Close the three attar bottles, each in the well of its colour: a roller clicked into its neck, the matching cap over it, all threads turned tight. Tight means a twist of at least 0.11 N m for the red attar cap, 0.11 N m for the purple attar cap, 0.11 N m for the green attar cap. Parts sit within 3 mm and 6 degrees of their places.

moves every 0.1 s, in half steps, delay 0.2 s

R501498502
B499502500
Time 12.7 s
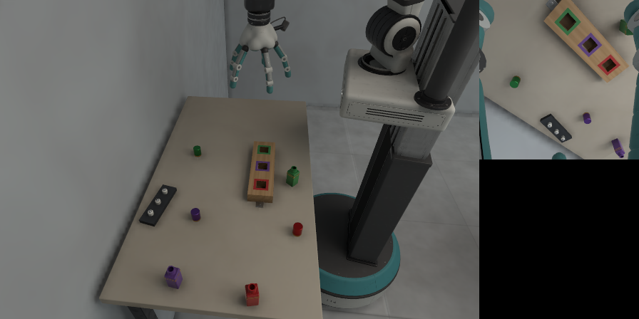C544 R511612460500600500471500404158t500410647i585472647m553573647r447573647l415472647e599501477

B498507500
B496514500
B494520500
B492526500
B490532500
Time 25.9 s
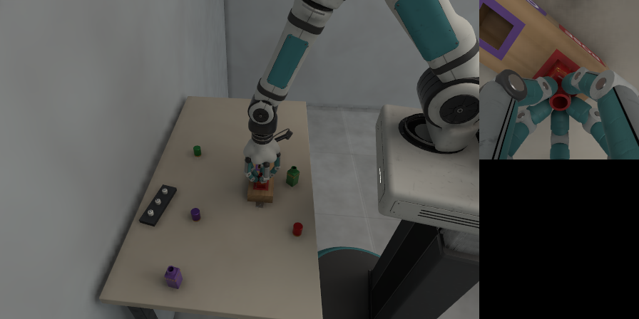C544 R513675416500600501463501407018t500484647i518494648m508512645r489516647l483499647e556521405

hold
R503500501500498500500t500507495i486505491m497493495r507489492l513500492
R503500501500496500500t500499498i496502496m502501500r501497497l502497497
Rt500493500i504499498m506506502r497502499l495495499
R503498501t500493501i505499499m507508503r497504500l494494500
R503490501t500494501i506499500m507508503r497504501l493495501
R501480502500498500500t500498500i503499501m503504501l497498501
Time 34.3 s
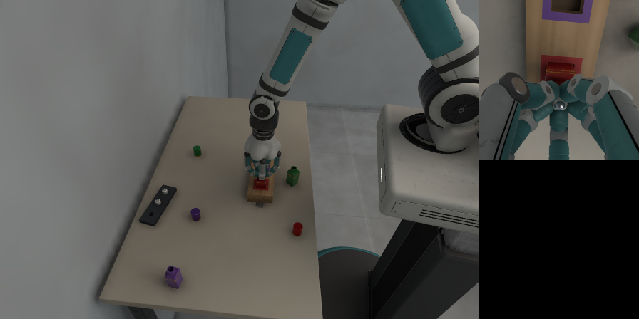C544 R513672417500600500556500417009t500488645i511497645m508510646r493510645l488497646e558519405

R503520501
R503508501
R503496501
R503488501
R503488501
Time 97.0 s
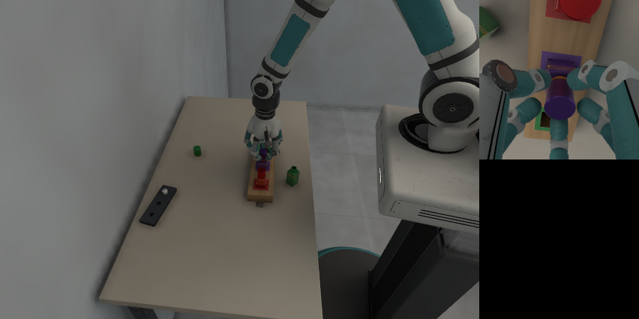C544 R516670438500600500431500573035t500475647i524492646m515521647r485521647l476492647e562519415

R503500501500400500500
R503498501500400500500
R502498499500398500500
R502498499500398500500
R503498501500398500500
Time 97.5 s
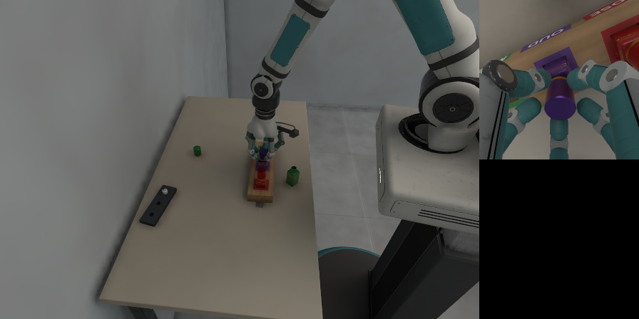C544 R516670438500600500401500484035t500475647i524492646m515521647r485521647l476492647e562519415

R501498502500398500500
R503500501500398500500
R503500501500398500500
R503498501500398500500
R503498501500398500500
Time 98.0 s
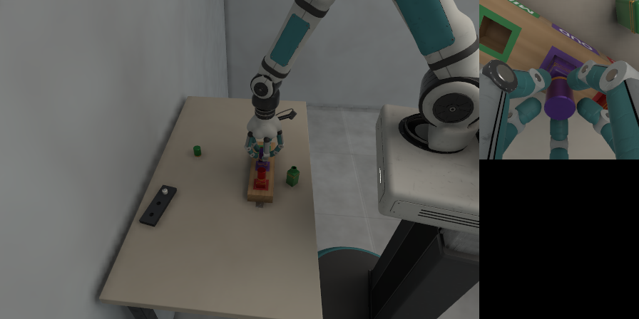C544 R516670438500600500458500409035t500475647i524492646m515521647r485521647l476492647e562519415

R502498499500400500500
R502498499500406500500
R503498501500422500500
R503498501500444500500
R503498501500472500500
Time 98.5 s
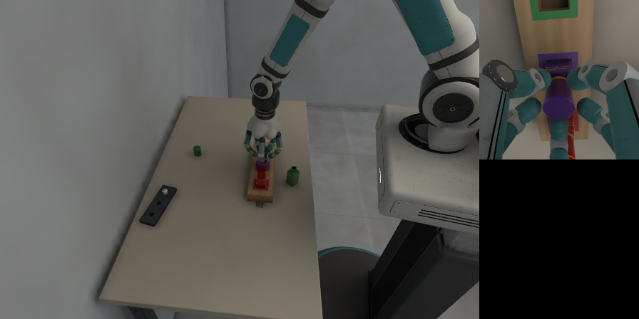C544 R516670438500600500556500417035t500475647i524492646m515521647r485521647l476492647e562519415

R501500502500492500500
hold
R503498501
Rt500503500i498501500m499498500r501498500l502501500
R503498501500498500500t500506500i496501500m497496500r503496500l504502500
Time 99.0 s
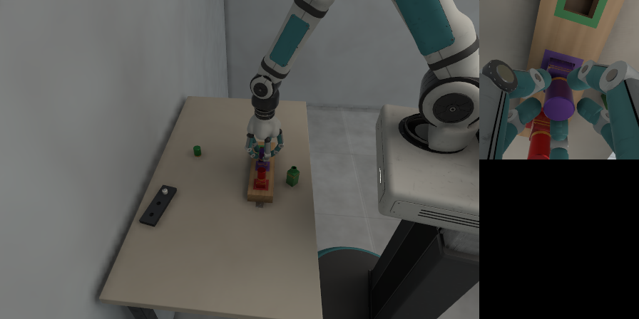C544 R516670438501600500571500430035t500475647i524492646m515521647r485521647l476492647e561519415

R503500501500496500500r503496500l504502500
Rt500506500i496501500m497496500r503496500l505502500
Rt500506500i496502500m497496500r503496500l505501500
Rt500501499i496502500m497496500r502498500l505501500
R502498499500506500500i496502500m500500499r500500499l500500499
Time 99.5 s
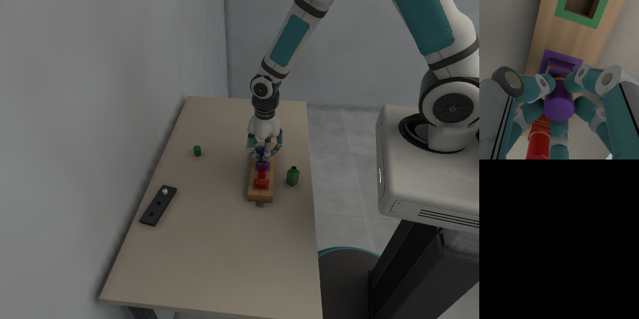C544 R516670438501600500572500431025t500481647i520493646m512517647r488517647l480494647e561519415

R502500499500528500500t500505498i498500499m498497498r502496498l504501498
R503500501501554502500t500510497i493502496m494492495r506492495l510503495
R503498501501578502500t500511496i490504494m492489494r508488494l514504494
R503498501498594501500l512503494
R501498502498600501500t500511495i489504494m490488493r507487493l513503493
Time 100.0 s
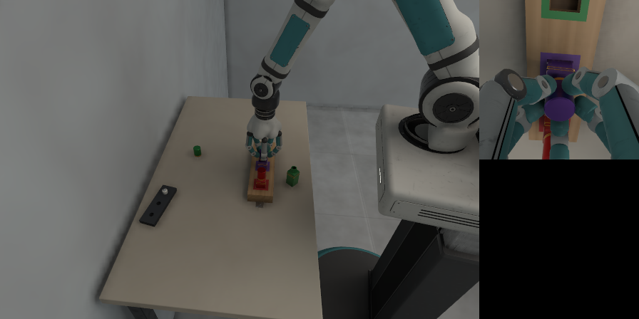C544 R516670438500600501541500409022t500483647i518494646m512516647r489516647l482495647e562519415

R501500502500602500500t500512493i487505492m489487491r508486491l515504491
R502500499500602500500t500513493i486506492m488486491r509485491l516504491
R502498499500602500500
R503498501500602500500
R503498501500602500500m489486491
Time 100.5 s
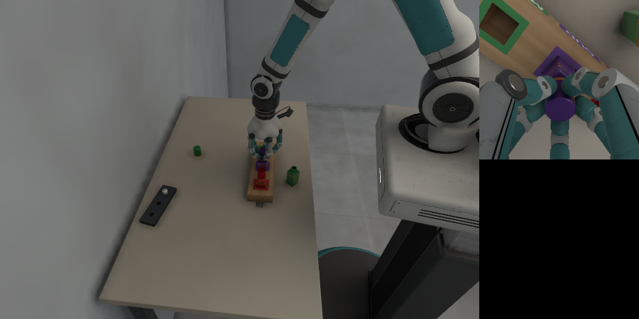C544 R516670438500600500456500410021t500483647i517494646m512516647r489516647l482495647e561519416

R503498501500602500500
R500498500500600500500
R500498500500600500500
R503498501500602500500
R503500501500602500500
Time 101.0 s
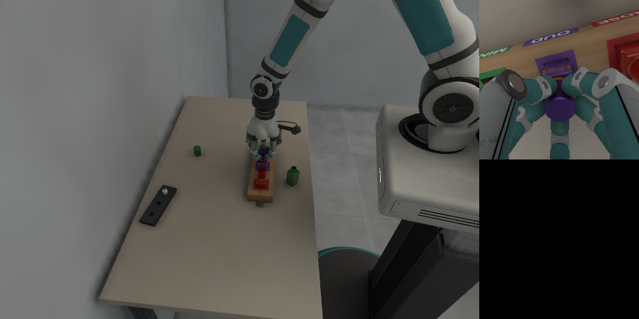C544 R516670438500600500400500495021t500483647i517494646m512516647r489516647l482495647e561519415

R503500501501602502500
R503498501501602502500
R503498501500602500500
R501498502500602500500i487507492r508485491l515504492
R501498502500600500500
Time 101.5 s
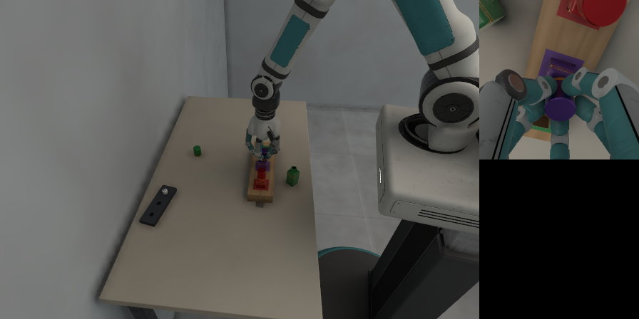C544 R516671438500600500440500580021t500483647i517494646m512516647r489516647l482495647e561519415

R503498501500600500500
R503498501501602502500
R503498501501602502500
R503498501500602500500
R503500501500602500500
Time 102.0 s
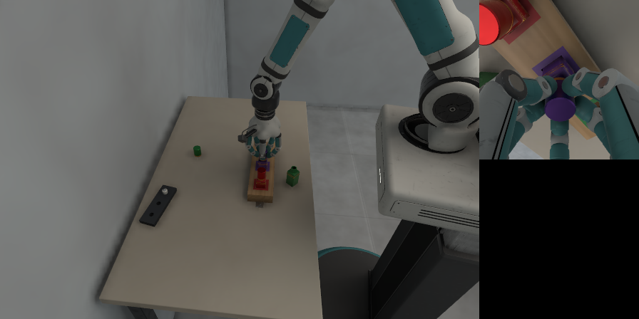C544 R516671438500600500523499597021t500483647i517495646m512516647r489516647l482495647e561519415

R503500501501602502500
R503498501501600502500
R503498501500600500500
R503498501500586500500
R502498499500566500500
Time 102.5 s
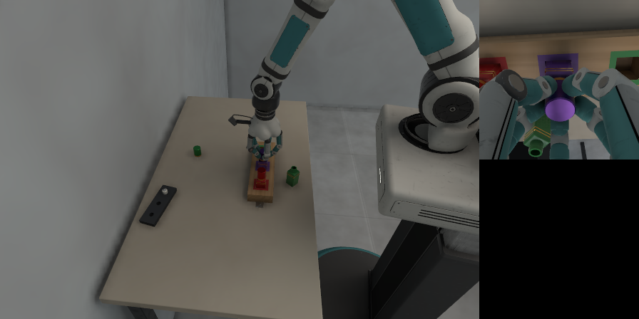C544 R516671438500600500593500536021t500483647i517495646m512516647r489516647l482494647e561519416

R502498499500538500500
R501498502500514500500
hold
R503498501
Rt500510495i489506494m490488492r507487493l513504494
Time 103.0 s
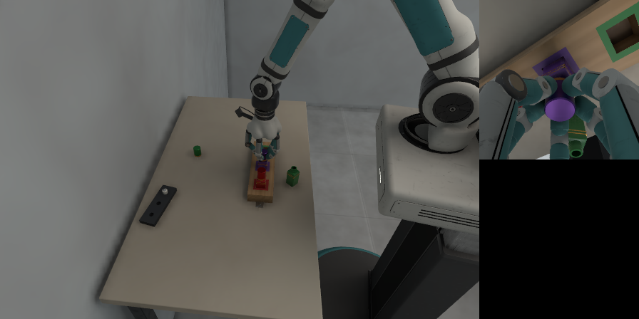C544 R516671438501600500600499494021t500483647i517495646m512516647r489516647l482494647e561520416

R503498501501502502500t500504498i495502497m496495497r503494497l505502497
Rt500499500i501500500m501500500r500501500l500500499
R503498501500502500500l500500499
Rm500501500r500501500l500499500
R502500499500482500500t500500499i501500500m500501500r499500500l499500500
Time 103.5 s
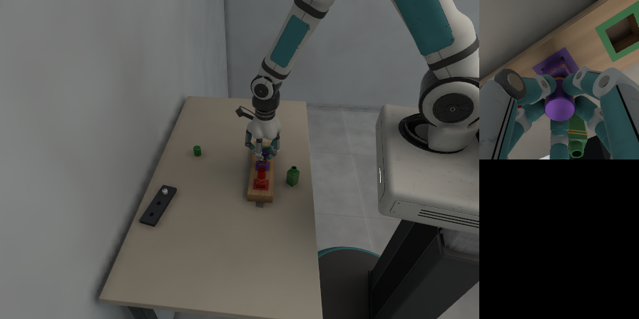C544 R516671438500600501600500493024t500481648i519494646m513517648r488517647l481494647e561519416

R502500499500456500500t500498500i502500500m501502500r498501500l498499500
R503498501500430500500t500493499i506498499m503505499r496504499l494498499
R503498501500410500500t500492499i506498500m503504499l495498500
R503498501498402501500t500495499i504498500m502502499r498503499l497499500
R501498502498398501500t500499500i501499501r500501500
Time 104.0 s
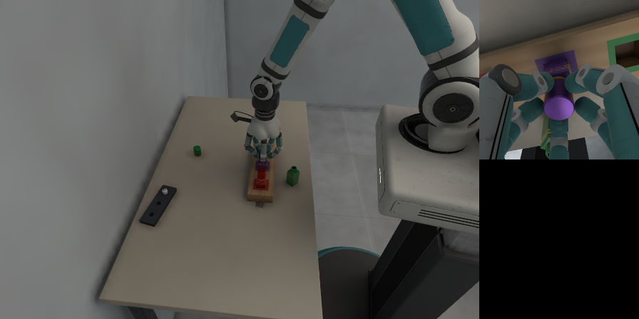C544 R516671438500600501591499541034t500475647i523493646m515521647r485520647l476492646e561519415

R501498502500398500500
R503500501500398500500
R503500501500398500500r500499500
R503498501500398500500
R502498499500398500500
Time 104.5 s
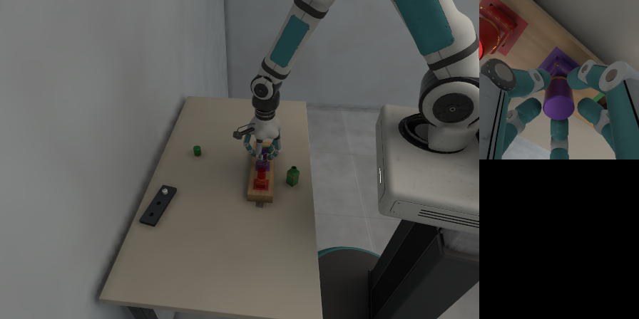C544 R516671438500600500516500599036t500474647i524492647m516521646r485521647l476492646e561519416

R503498501500400500500m499500500
R503498501500400500500
R503498501500398500500
R503498501500398500500
R501498502500398500500
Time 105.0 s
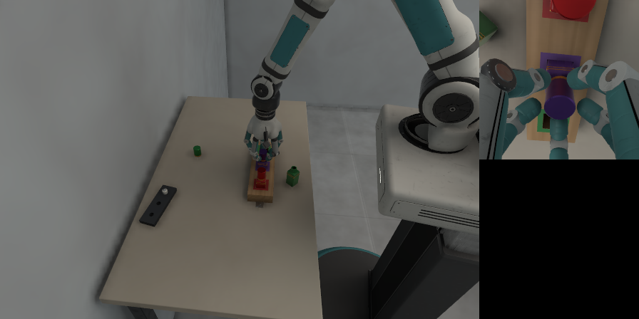C544 R516671438500600500427500569036t500474647i524492647m515521646r485521647l476492646e561519416

R500500500500398500500
R502500499500398500500
R503498501500398500500
R503498501500398500500
R503498501500398500500
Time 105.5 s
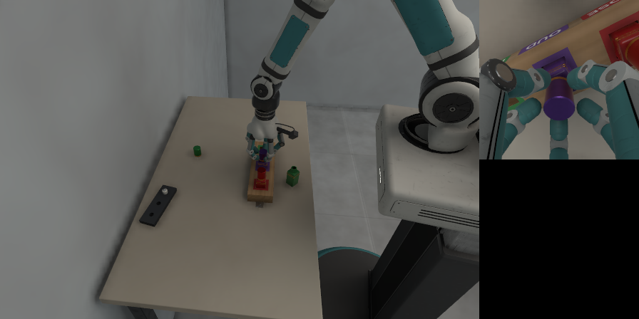C544 R516671438500600500402500478036t500474647i524492647m515521646r485521647l476492646e561519416

R503498501500398500500
R501498502500400500500
R501498502500400500500
R503500501500398500500
R502500499500398500500
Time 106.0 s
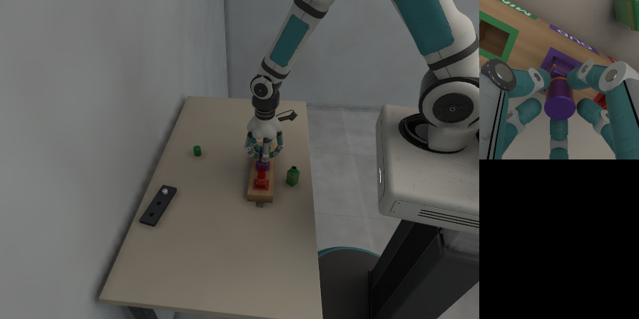C544 R516671438500600500454500411036t500474647i524492647m515521646r485521647l476492646e561519416

R502498499500398500500
R503498501500398500500
R503498501500408500500
R503498501500426500500
R503498501500450500500
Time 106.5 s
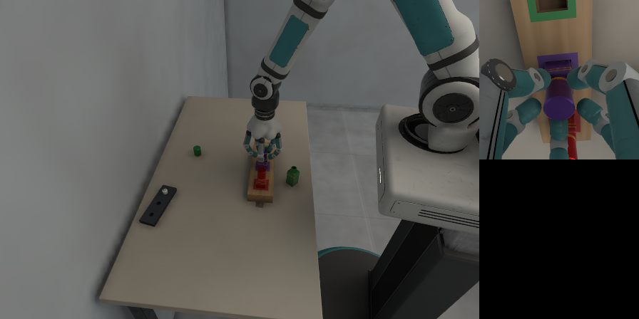C544 R516671438501600500555500416036t500474647i524492647m515521646r485521647l476492646e561520416

R503498501500476500500
hold
hold
R503500501499500503500t500501500i498501500m500499500r501499500l501500500
R503500501499496503500t500505500i495502500m498496500r503496500l504501500
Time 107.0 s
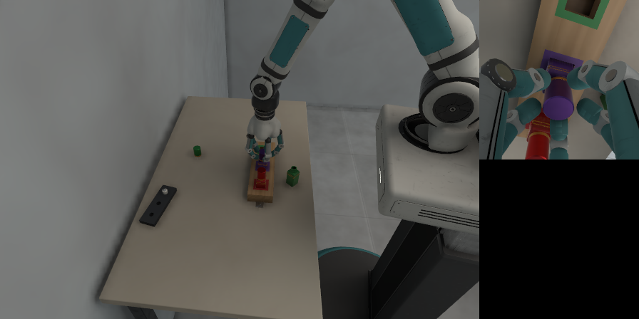C544 R516671438501600500573500431036t500474647i524492647m515521646r485521647l476492646e561519416

R503498501500498500500i495502500
Rt500505500i495502500m497496500r503496500l505502500
R500498500500500500500t500505500i494502500m497496500r503496500l505502500
R500498500500504500500t500505500i494502500m497496500r503496500l505502500
R503500501500524500500t500499500i499500499m497496500r500500499l501500500
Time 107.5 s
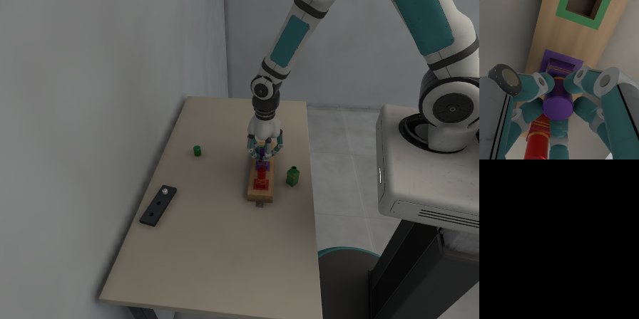C544 R516671438500600500574500432025t500480647i519494647m512516647r488517647l480494647e561519416

R503500501500548500500t500504497i493502496m497496497r504494496l506501497
R503500501500574500500t500509495i487504492m493491493r507489493l512503493
R503500501500592500500t500512494i483506490m491488491r510485491l516505491
R503498501500600500500i484506491m491489492
R503498501501602502500r509486492
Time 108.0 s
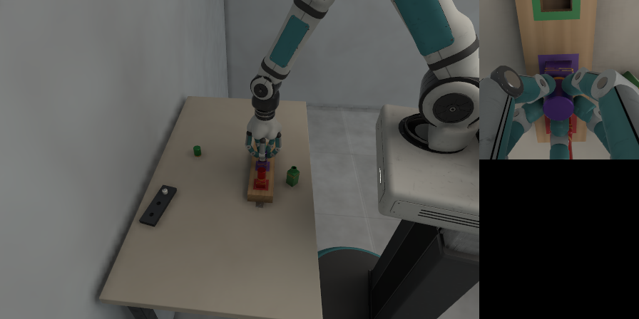C544 R516671438501600500537500407022t500481646i517494647m511515646r489516646l482494647e561520416

R500498500501602502500l515504492
R500498500500600500500r508486492
R503498501500600500500
R503498501500602500500
R503498501500602500500
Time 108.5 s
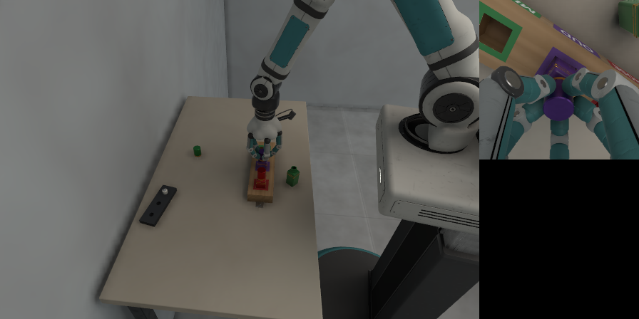C544 R516671438500600500437501422021t500481646i517495647m511514646r489516647l482494646e561520416

R501500502500602500500
R501498502500602500500
R503498501501602502500
R503498501501602502500
R503498501498600501500
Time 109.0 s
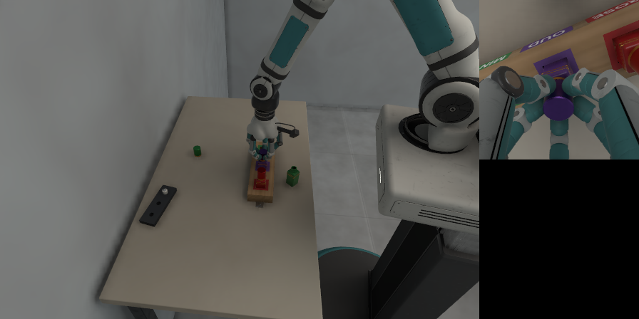C544 R516671438500600501400500509021t500481646i517495647m511514646r489516647l482494646e561520416

R503498501498600501500
R503500501500602500500
R502498499500602500500
R500498500500602500500
R503498501500602500500
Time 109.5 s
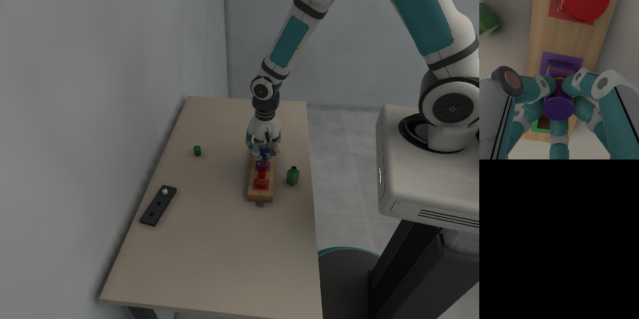C544 R516671438500600500443500582021t500481646i517495647m511515646r489516647l482494646e561520416

R503498501500602500500i484504492
R503498501501602502500
R503500501501600502500
R503498501500600500500
R503498501500602500500
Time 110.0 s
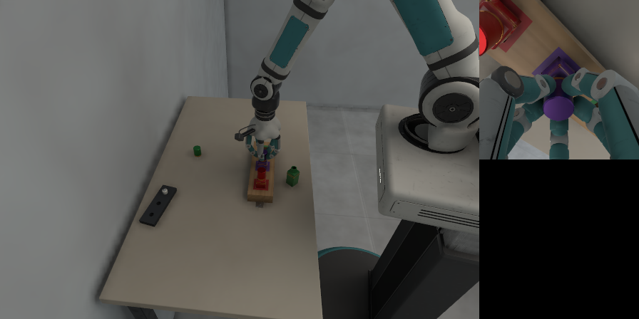C544 R516671438500600500536500593021t500481646i517494647m511514646r489516647l482494646e561520416

R503500501500602500500i485507491m489491493r507485492l516502492
R502498499500602500500i486509491m487493493r505484492l516499492
R502498499500590500500i487511491m486494493r503484492l517497492
R503498501500572500500i488513492m484495493r501483492l518495492
R503498501500546500500i489516492r498481492l518491492
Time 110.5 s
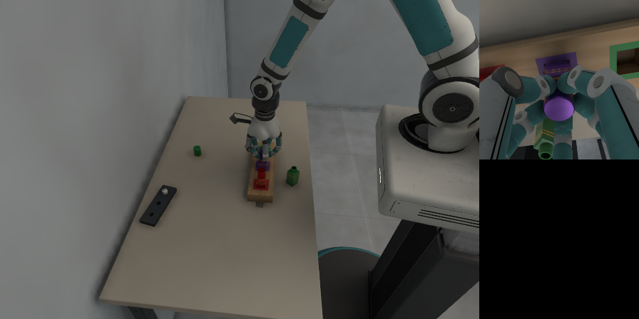C544 R516672438500600500599500517021t500481646i514489646m515512646r494518646l481500646e561520416

R502498499500520500500i491518492m484496493r496480492l519491491
hold
Rm483497493r496479492l519492491
Ri491517493m484496493r498481492l518495491
Rt500505498i495505497m494497497r501492497l508499496
R503498498500506500500t500499500i501500500m500499500r499500500l500501500
Rm500501500r499500500l499500500
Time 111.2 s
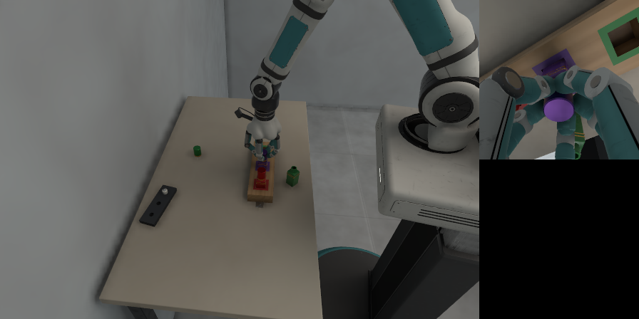C544 R516672438500600500600500497021t500482646i513488646m514511645r496519646l481497646e561520416

Ri501501500r498500500
R503494501t500500499i501501500m499502500r498500500l499499500
R501486502t500499500i502501500m500502500r498501500l499498500
R503472501501496502500t500494500i506500500m502505500r495503500l495497500
R504460500500490500500t500492500i510501500m502508500r491504500l494495500
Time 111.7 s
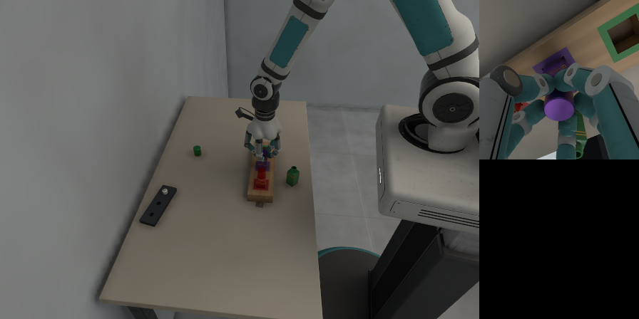C544 R516671438501600500600499495025t500480646i515487646m516513646r495521646l479497647e561519415

R516458492500484500500i509503500m501508500r491502500l495496500
R533466484500476500500i507503500
R553480476500472500500m500503501
R570492468500472500500r498500501l500499500
R577506464500472500500i501501501
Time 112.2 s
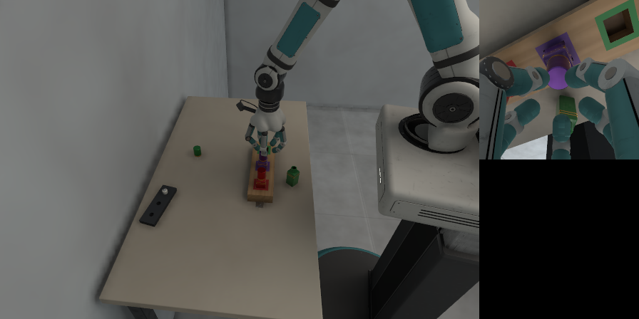C544 R520662436500600500600500507039t500472646i525490646m517521646r485523646l473492647e569514412

R574520463500472500500m499500500r499499500
R559532473499472498500i500501500
R537540484499472498500
R519536493500476500500
R510526496500482500500
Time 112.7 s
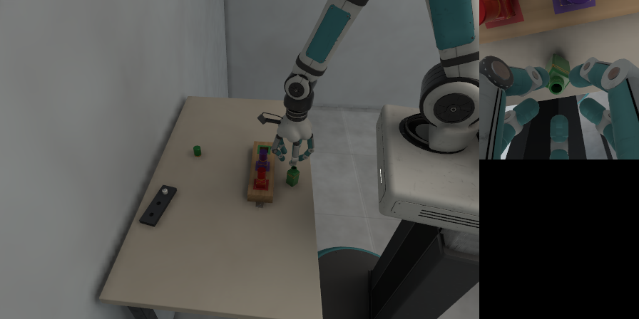C544 R539667426500600500593500536040t500472646i527491647m517523647r483523646l473491647e573511410

R504514500500488500500
hold
hold
Rt500499500
R503504501t500503500i497501500m497497500r502497500l504501500
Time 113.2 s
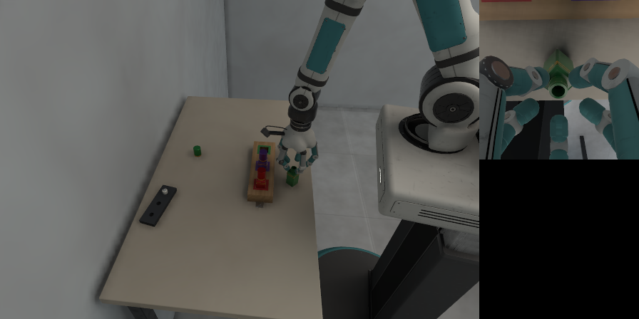C544 R540672426500600500588499548040t500472646i526491646m517523647r484523646l473491647e570513411

R500512500t500504500i496501500m497496500l505501500
R500518500i496501500m497496500r503496500l505502500
R503518501t500504500i495502500m497495500r503496500l505502500
R503514501t500504500i496502500m497495500r503496500l505502500
R501508502t500504501i495502500m497495500r503496500l505502500
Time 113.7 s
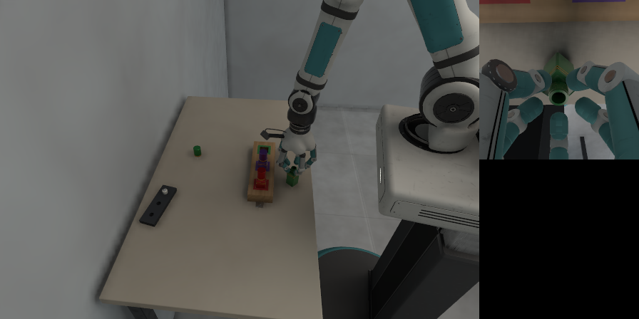C544 R540676425501600500588499548030t500476646i522493647m513518647r486519646l479493647e566515413

Rt500504501i495501500m496495500r503496500l506502500
Rt500505500i495501500m496495500r503496500l501500500
Rt500506500i495502500m499499499r500501500
Rt500506500i500500499r499501500
Rt500504497i494502496m495493495r504494496l508502496
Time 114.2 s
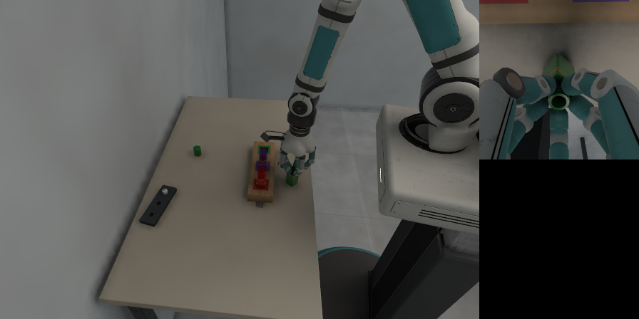C544 R540677426500600500588499547019t500482647i516494647m509514648r489515647l482495647e565516413

Rt500505496i492502495m494490495r506491495l511503495
Rt500505496i491503496m493490495r506491496l512503495
R503498501t500507497i491504496m494490496r505494497
R503492501500494500500t500508496i490504495m494490494r506493496l511503495
R503482501500488500500t500509495i489504494m493489493l512504494
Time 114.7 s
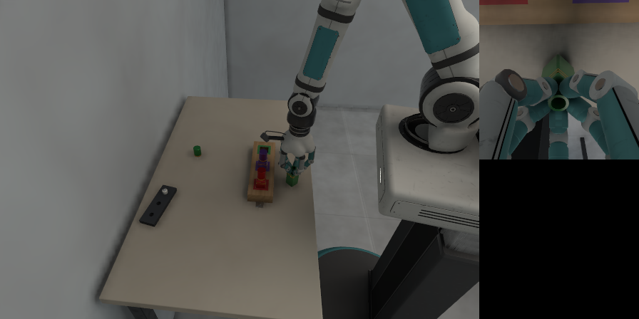C544 R540677426500600500588499547014t500484646i515495646m508512646r491512645l485495646e565516413

R499462503498480501500t500509495i488505493m492487492r507491494l513504493
R496446509498476501500t500510494i486505492m492486491r508490493l514504492
R489436524500474500500t500511494i485505491m491485490r508489492l515504491
R477434538500472500500i484506491m490484490r509488492l517505491
R465444557500474500500
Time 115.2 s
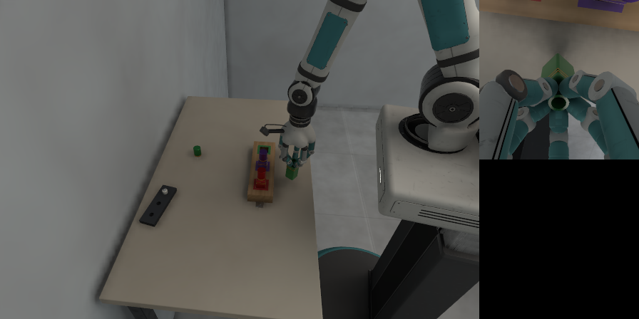C544 R539667427500600500579500561013t500484646i514495646m508512647r491511646l486496646e572511410

R456458572500474500500
R451476580500474500500
R449492581500474500500i484506490m491484489l517504490
R452510577502472499500
R457522567502472499500
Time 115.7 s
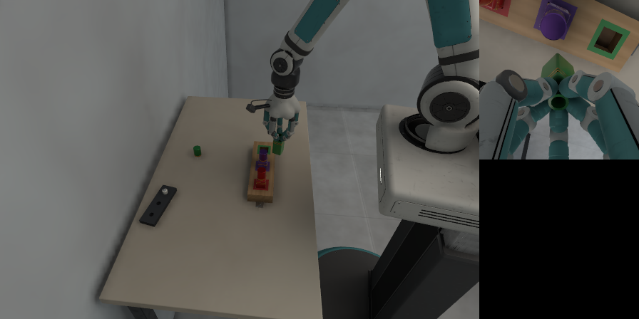C544 R526656447500600500559500581013t500484646i514494647m508511647r492511646l486496647e576511415

R470534547500474500500
R486542527501474502500
R496534512501480502500
R499520503501486502500
R502508499501492502500
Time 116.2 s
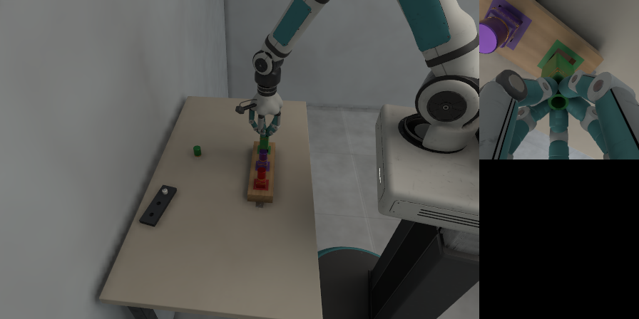C544 R519666459501600500537500593013t500484646i514494646m508511647r492511646l486496647e566520424

Rm491483489r508489492l517503490
hold
R501498502
hold
R504498502500496500500
R505500504500492500500
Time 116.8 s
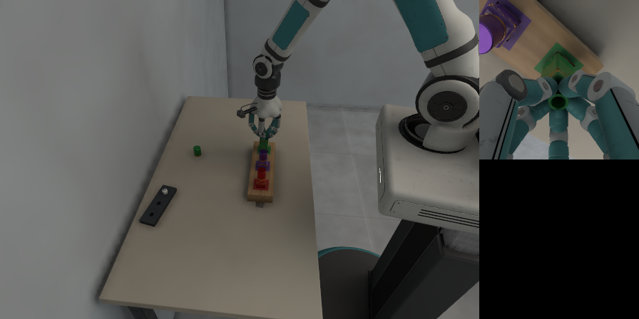C544 R518667459500600500534500594013t500484646i514494647m508511647r492511646l486495647e565520425

R504502502500494500500t500510495m491483488l518503489
R503504501
R503506501500498500500
R503510501
R502514499
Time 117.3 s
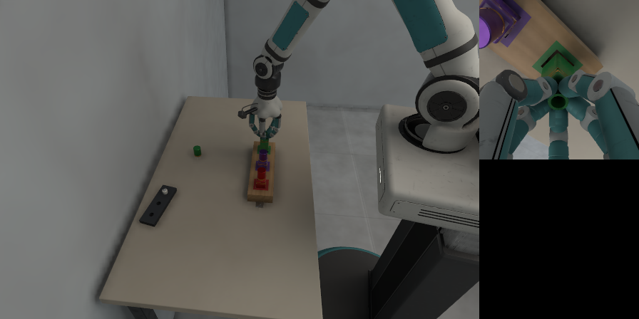C544 R519668460500600500530500595013t500484647i514494647m508511647r492510645l486495647e565521425

R502516499
R502516499
R501518497
R501516497
R502510499
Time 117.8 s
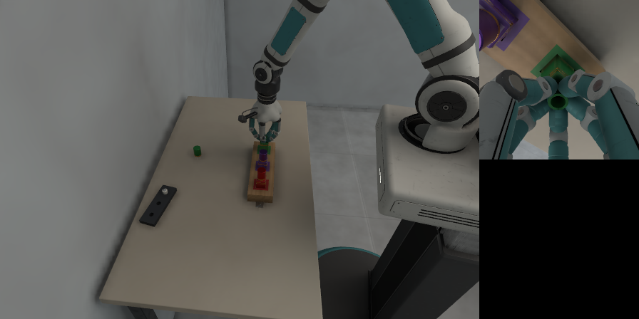C544 R519673459500600500529500596013t500483647i514494647m508510647r492510645l486495647e562524427

R503504501
hold
hold
R503502501500498500500t501508496i487506492m494487492r505492495l514502492
R503500501500496500500t500503499i496502498m498495498r502497499l505501498
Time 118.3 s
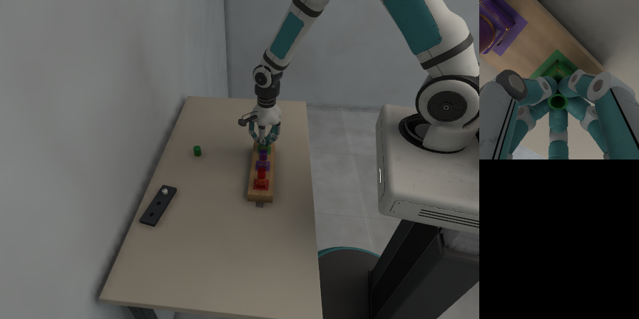C544 R519675459500600500529500596013t500483647i514494647m508510647r492510645l486495647e561525428

Rt500499500i501500500m500501500r500501500l499500500
hold
R502494499t500500499m501501499r500501499
R502482499t500499500i501500500l499500500
R498462497500494500500t500497500i503499500m502502500r498502500l498499500
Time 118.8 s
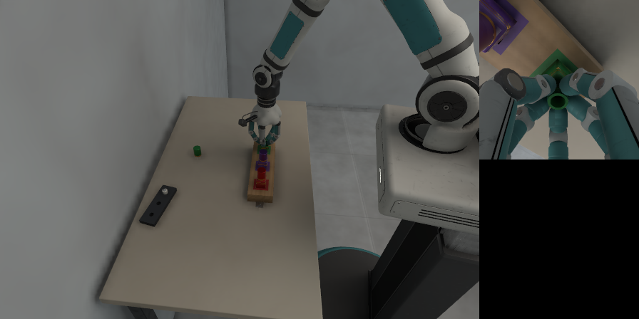C544 R519674459500600500528500596017t500482647i516493647m509512647r491512646l484494647e562525428

R490450492500486500500t500494499i507498499m505507499r496506500l493498499
R469454481500478500500i506499499m505507500r496506501
R446464470500472500500t500497500i504500500r497505501l495499500
R426480461500470500500
R417494453500470500500m500501500
